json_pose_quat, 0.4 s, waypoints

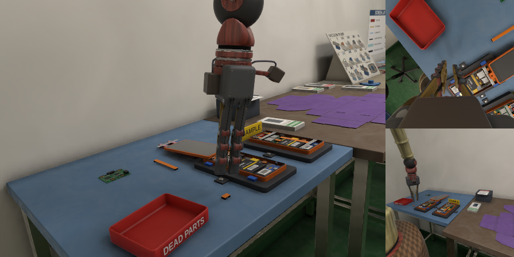R 306 423 864, 2 13 -99, 99 -15 -1, 16. Base. Camera -174 650 1088, 91 -32 -28, -35 -93 -8
{"arm": {"position": [0.306, 0.423, 0.864], "rotation": [0.046, -0.758, -0.648, -0.050], "gripper": 0.016}, "base": [0.000, 0.000, 0.000]}

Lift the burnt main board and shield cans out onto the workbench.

{"arm": {"position": [0.329, 0.403, 0.865], "rotation": [0.027, -0.913, -0.402, -0.060]}}
